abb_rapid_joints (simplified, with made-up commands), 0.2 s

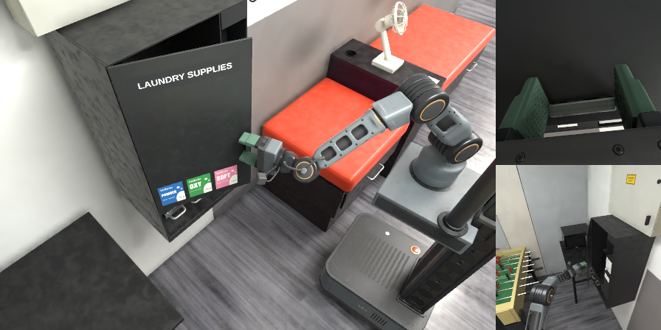R joints -56 38 88 -122 54 47, 529 468 1157, 98 22 0, 0 1 100, 66. Torso joints 544. Camera 99 999 1898, 40 -50 -77, -78 -62 0
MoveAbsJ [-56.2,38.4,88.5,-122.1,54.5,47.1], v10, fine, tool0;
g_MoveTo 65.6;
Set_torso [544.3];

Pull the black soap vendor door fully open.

MoveAbsJ [-60.7,37.3,90.5,-123.1,54.6,48.2], v300, fine, tool0;
g_MoveTo 55.4;
